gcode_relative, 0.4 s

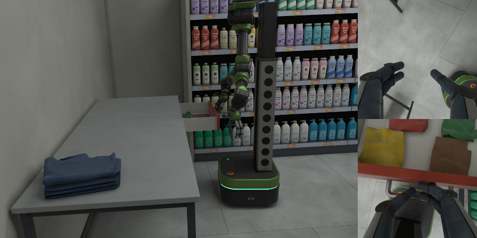R 248 8 752, 44 6 -90, 31 -95 9, 4, tips 0 -11 146, 12 9 146, -12 10 147. L 180 721 805, -1 23 -97, 45 -86 -21, 53, tips 0 36 146, 12 -35 147, -12 -35 147. Base. Camera 355 2466 1452, 8 -95 -30, -100 -7 -4

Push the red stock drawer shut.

T1 G91 G1 X44.1 Y6.2 Z-0.6 A1.5 B-3.3 C-1.5 S4.9
T2 G91 G1 X0.0 Y0.0 Z0.0 A0.0 B0.0 C0.0 S53.9
